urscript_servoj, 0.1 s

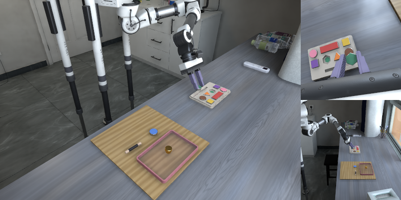R joints -40 103 95 127 116 64 -72, 708 -205 859, 52 -24 -82, -43 -90 0, 28. Torso joints 554. Base. Camera 838 -1024 1362, -34 73 -59, 91 42 0
servoj([-0.6984, 1.7945, 1.6577, 2.2192, 2.0288, 1.1170, -1.2502])
rq_move(190)
set_torso([0.554])
set_base([0.000, 0.000, 0.0000])

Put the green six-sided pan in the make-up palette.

servoj([-0.7814, 1.7880, 1.6880, 2.1884, 2.0444, 1.0727, -1.2030])
rq_move(201)
set_base([0.000, 0.000, 0.0002])
